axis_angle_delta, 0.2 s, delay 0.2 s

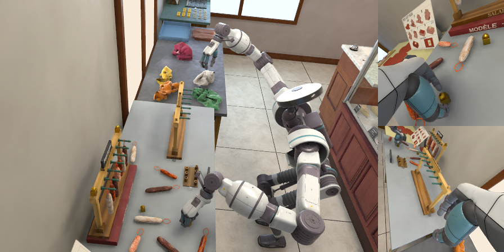R 657 -454 345, 0 0 -100, 70 72 0, 37, tips 22 29 153, 30 87 155, 6 86 154. L 705 584 36, 1 0 -100, -65 -76 0, 23, tips 21 -28 153, 22 -88 155, 9 -54 93. Base. Camera 758 1468 1332, 0 -78 -62, -100 -6 8

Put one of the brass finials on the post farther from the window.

right position: 0.0 0.0 0.0; thumb: 0.0 0.0 0.0; index: 0.0 0.0 0.0; middle: 0.0 0.0 0.0
left position: 0.0 0.0 -1.2; rotation: -0.65 -0.70 -0.30 0.1; gripper: 1.4; thumb: 0.0 -0.6 0.0; index: 0.1 0.8 0.0; middle: 0.0 0.0 0.0
base: 0.0 0.0 0.0
